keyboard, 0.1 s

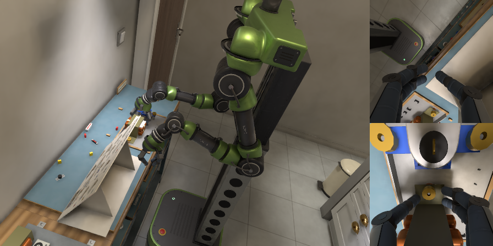R -44 968 1148, -2 100 -7, 99 1 -17, 38, tips 0 -29 145, 12 26 146, -12 26 147. L 34 881 787, 0 100 1, -93 0 -36, 14, tips 0 16 145, 12 -15 146, -12 -15 147. Base. Camera 1021, 13 62 77, 98 -21 0

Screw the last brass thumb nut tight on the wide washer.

R> w2 i1 q1 x8 thumb 0 2 0 index 0 -1 0 middle 0 -2 0
